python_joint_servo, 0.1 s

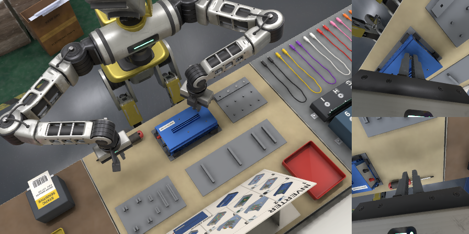R joints 91 64 -84 122 -86 96 -125, 368 -250 120, 0 0 -100, 5 -100 0, 11. L joints 100 34 -103 128 -88 79 34, 312 88 73, 0 -1 -100, 85 52 -1, 8. Torso joints 341. Base. Camera 835 -209 1155, -43 17 -89, 48 87 -7
right.servo_j([1.583, 1.120, -1.461, 2.122, -1.503, 1.669, -2.184])
right.gripper.move(0.011)
left.servo_j([1.743, 0.601, -1.795, 2.230, -1.534, 1.374, 0.587])
left.gripper.move(0.008)
torso.move(0.341)
base.move(0.000, 0.000, 0.000)

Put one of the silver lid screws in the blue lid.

right.servo_j([1.584, 1.119, -1.460, 2.120, -1.501, 1.671, -2.184])
left.servo_j([1.735, 0.605, -1.788, 2.228, -1.536, 1.384, 0.104])
left.gripper.move(0.000)
